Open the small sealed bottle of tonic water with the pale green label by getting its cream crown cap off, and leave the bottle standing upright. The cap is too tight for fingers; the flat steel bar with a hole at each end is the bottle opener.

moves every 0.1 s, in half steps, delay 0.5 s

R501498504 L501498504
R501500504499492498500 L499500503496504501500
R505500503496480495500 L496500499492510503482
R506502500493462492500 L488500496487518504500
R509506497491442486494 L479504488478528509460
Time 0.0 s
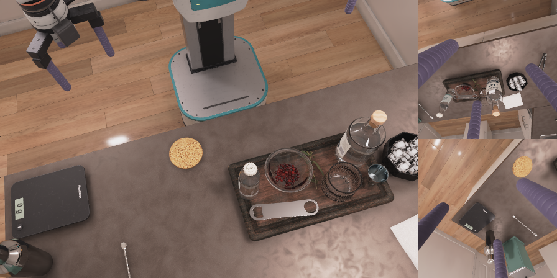C565 R419649367500600500596500526116e413635451 L566650409500600500596500526116e554627499

R516510492489428485500 L467510482472534509460
R523514486484422484460 L455514473469538508469
R528518482480420484460 L443518466468538506500
R530522477476422485460 L434522461466536505500
R534526474474422485460 L427524457463536504500e528500527
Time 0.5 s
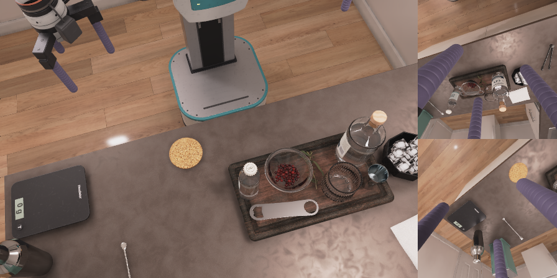C565 R421650366507600497585495553116e407636452 L564651408495599490599506512075e557626505

R537530473470422487463 L424526456463536502500e535506516
R544534468467424488500 L423532452463536497500e535508505
R548536465465426489500 L422534450461534496500e548516493
R549538463461426490500 L427536450461532496500e565526481
R550542460459428490500 L431536451460530494500e568532471
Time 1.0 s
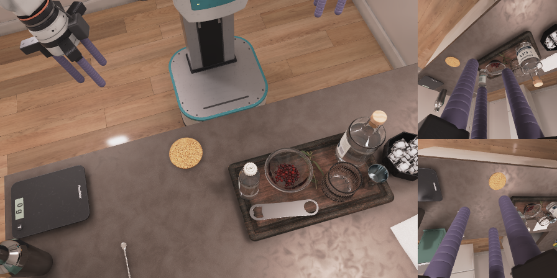C565 R428656360526596491523503597029e394641451 L547657397482592464596508474044e562624515

R554542459455430492500 L438536453462528494500e547526470
R555544457453432492500 L448540456465524495500
R555546457449434494500 L461536464473516496500
R556548454448434494500 L475528475485508499500
R556548454444436495500 L487516487494504500500
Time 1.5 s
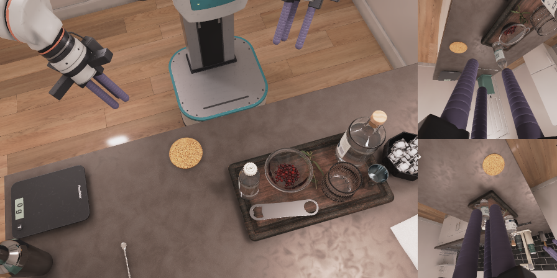C565 R443668348547587484450541577016e385651445 L525668381471574439581486443044e576629513

R558550453442440496500
R559548455440444497500
R557546456439446499500
R555546457439448499500 L501500504
R553546457439452499500
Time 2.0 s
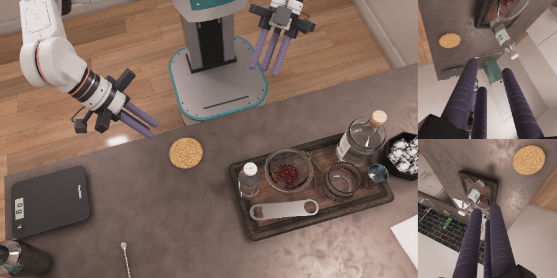C565 R458682335563575479424565505016e382664435 L516675373466564432574474438044e578631508

R552542460439456499500
R549538463439460499500
R545536464439464501500
R544534467439466501500
R544532467439468501500
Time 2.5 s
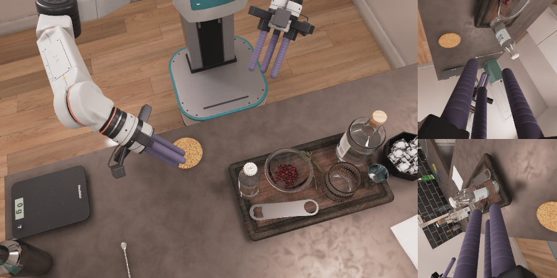C565 R472693323575562476438551440016e384677426 L517676373466564432574474438044e578631508

R546534466444472502500
R551538462450476502500
R549536465462482500500
R537526473479492499500
R522514484
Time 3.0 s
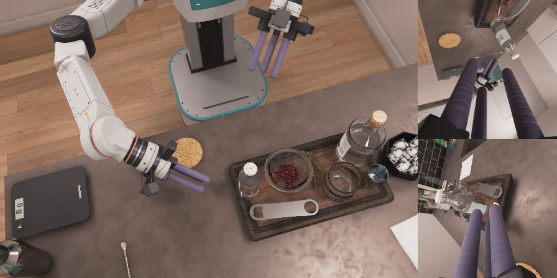C565 R486704312585545472469499405016e390691418 L517676373466564432574474438044e578631508

hold
R501498504498500501500
hold
hold
hold
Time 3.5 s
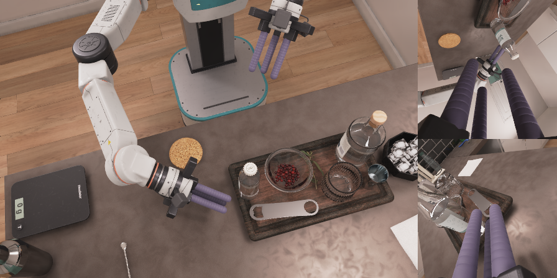C565 R496712304588539472480477405016e402700413 L517676373466564432574474438044e578631508

hold
R503494508 L503496503
hold
hold
L501498504
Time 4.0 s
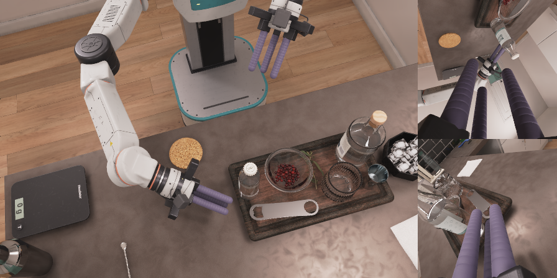C565 R496712304588539472480476405016e403700413 L517676373466564432574474438044e578631508

hold
R503498503
R514504504 L501498502496504501500
R528514503499500498500 L497496499489508506500
R549528501499498496500 L497494492482512510500
R565538498498496494500 L495492485477518512500
R567542499 L492494477473520513500
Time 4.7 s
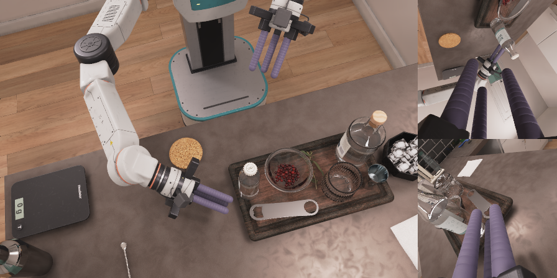C565 R496712304588539472480476405016e402700413 L517675373466564432574474438044e579631508

R561540499499498496500 L492494471471520514500
R540530501499498496500 L487492468471520514500
R520524502 L487492466471518514500
R506514500 L487492466473516513500e542580442
R503510501 L486492469475514513500e531576446
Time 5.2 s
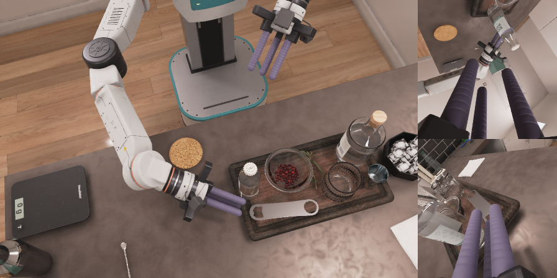C565 R509721303589536474482476405016e412705410 L515674369451548427568468434044e591640504

R503506503 L484494471477512512500
R501502504 L485496473478510509500
L487496475478510509500
L484498476480510511500e512592446
L486500475484506509500
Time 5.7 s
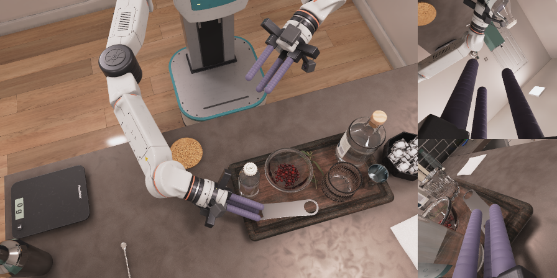C565 R516727303590535474482476405016e418710409 L512673360436525427561459432044e604659491

L482500477487504506500
L484502484491504503500
hold
hold
L499496504
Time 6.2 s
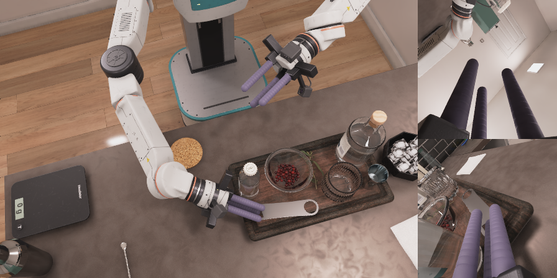C565 R516728303590535474482476405016e418710409 L508673352428505430559452435044e608680478

hold
hold
hold
L497498503
hold
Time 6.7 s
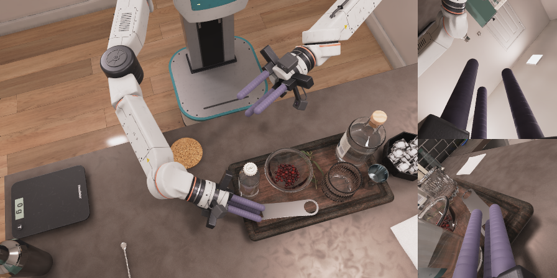C565 R516728303590534474482476405016e418710409 L506673349427500432559450437044e607686474

L497496503
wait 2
R493498504
R484498503
R469498502
R456498500
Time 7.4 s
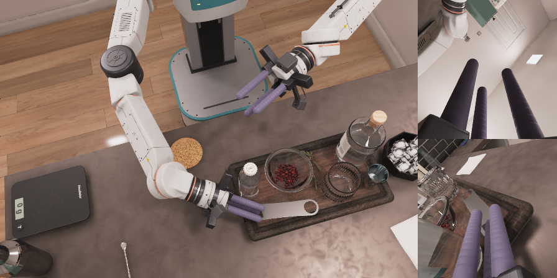C565 R516728303590534474482476405016e418710409 L506673349427500432559450437044e607686474

R449498500
R448498500e484498501
R449498500e486498502
R449498500e487500504
R454498501e492498501
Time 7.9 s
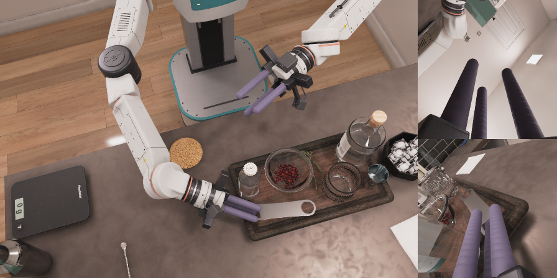C565 R510728302590534474482476405016e414710410 L506673349427500432559450437044e607686474

R461494502e492502503
R478484503498500501500e499496503
R494480506495500504500e501492502
R498484513484502509500e473492509
R494492519473504515500
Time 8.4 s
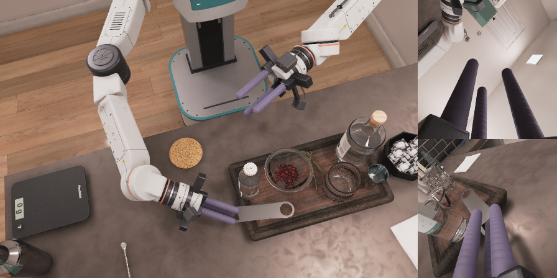C565 R497728301590534474482476405016e406709411 L506673349427500432559450437044e607686474

R490498522466506520500
R489498525463508523500
R489500525459508524500
R488504527454508526500
R487504530452508528504
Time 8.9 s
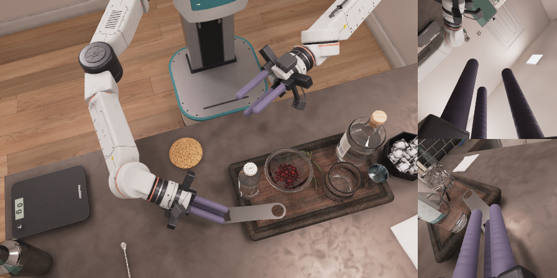C565 R492725302588536470482467407016e397707414 L506673349427500432559450437044e607686474

R490502522461506523500
R496504512471504516500
R498508507477504514500
R498506507479504513500
R499504509481504513510 L501498504
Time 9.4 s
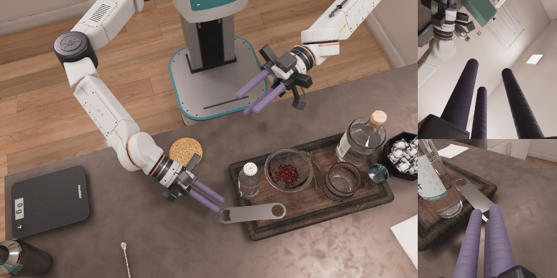C565 R489726308576539448488430430016e380701422 L506673349427500432559450437044e607686474

R497504505486502509500e515466499
R501504502489502506500e509490497
R503508503491502505500e508504493
R506510504491502505500
R503506503491502505500
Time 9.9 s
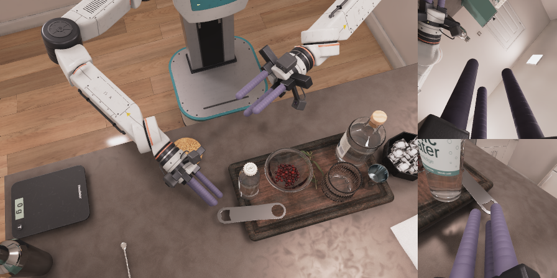C565 R487728311568535435498413451025e378690425 L506673349427500432559450437044e607686474

R500504500491502505500
R500502500491502505500
R501504502491502505500
R500504500491502505500
R499504498491502505500
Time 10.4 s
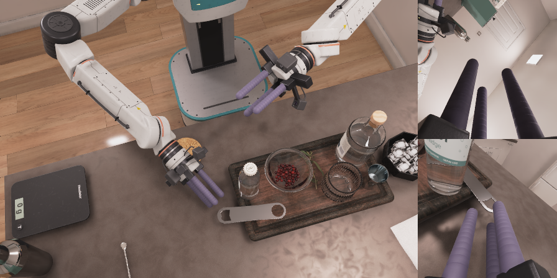C565 R487731311565532431502408460030e377693424 L506673349427500432559450437044e607686474

R500504500491500505500
R500506500489500506506
R502510499484502508500
R501516497478504511500
R499510498484504509500
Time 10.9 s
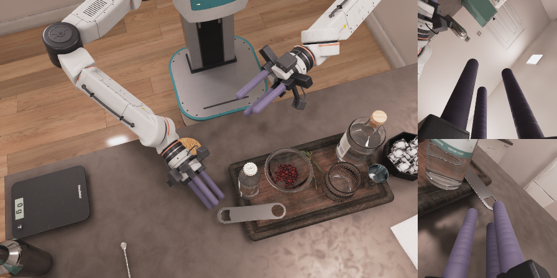C565 R487732310562529428506406467030e376701424 L506673349427500432559450437044e607686474

hold
hold
hold
hold
L501498502
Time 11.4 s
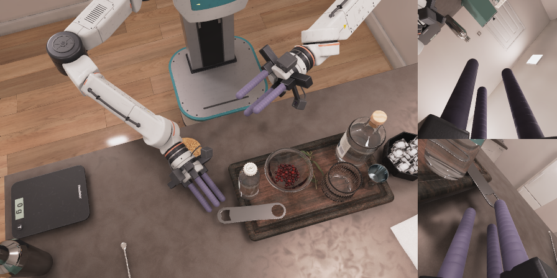C565 R487736309559524423513403480036e376711423 L506673349427500432559450437044e607686474

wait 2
R510496492
R522496482498500501500
R530498471
R533498466
R529496467
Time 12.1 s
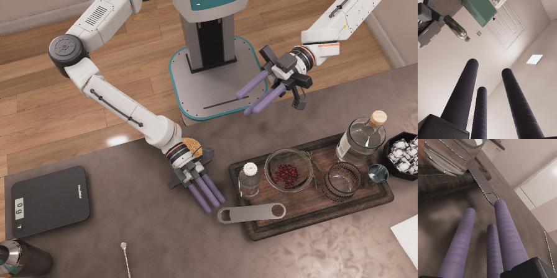C565 R487736309559523422514403481036e375711423 L506673349427500432559450437044e607686474

R523496473499500498486
R514492485502500493500
R504490494505502490471
R503488501508502487500
R501492504508502487495
